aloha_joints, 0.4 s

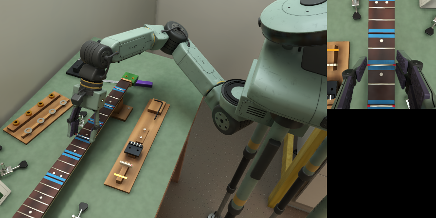R joints 33 108 -71 104 -60 75 -16, 633 294 1024, -2 48 -88, 100 5 0, 54. Torso joints 607. Base. Camera 235 775 1750, 21 -67 -71, -92 -38 9
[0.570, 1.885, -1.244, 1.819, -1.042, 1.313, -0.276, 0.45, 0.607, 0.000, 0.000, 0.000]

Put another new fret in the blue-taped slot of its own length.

[0.572, 1.875, -1.255, 1.832, -1.053, 1.302, -0.275, 0.44, 0.607, 0.000, 0.000, 0.000]
